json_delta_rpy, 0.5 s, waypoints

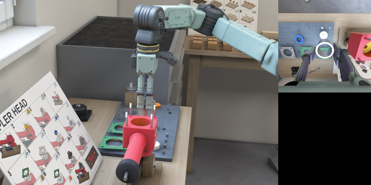R 700 14 162, 0 0 -100, 26 97 0, 51. Base. Camera 869 1217 628, -11 -93 -34, -99 11 3

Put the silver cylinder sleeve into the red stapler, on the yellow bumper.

{"arm": {"position": {"x": 28.3, "y": 117.2, "z": 91.7}, "rotation": {"roll": 0.1, "pitch": -0.1, "yaw": 0.0}, "grip": 0.35}, "base": {"forward": 0.0, "left": -0.2, "turn_left": 0.0}}
